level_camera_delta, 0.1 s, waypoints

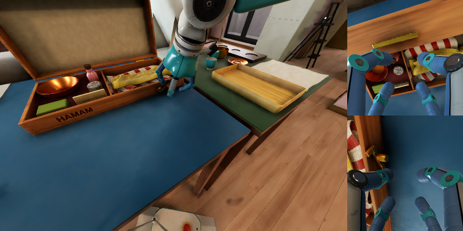R -2 183 313, -23 90 36, -26 30 -92, 42, tips 0 -28 123, 28 0 123, 0 27 123, -28 0 123. L -285 -83 512, -7 99 14, 49 -9 87, 46, tips 0 29 123, 29 0 123, 0 -29 123, -29 0 123. Base. Head 8 45. Camera 253, 0 71 71, 100 0 0

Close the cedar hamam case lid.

R500500500500500500499t500501499i500500500m500500500r500500500 L487498522502477499499t500499500i500500500m500500500r500500500 B500500500 E499500
